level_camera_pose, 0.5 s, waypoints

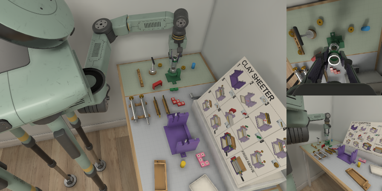R 166 738 825, 0 100 0, 100 0 4, 31. Base. Camera 877, -1 79 62, 100 1 0
R542684456500600500600500504031 B500500500

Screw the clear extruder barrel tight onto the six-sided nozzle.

R542685456500600500543500410027
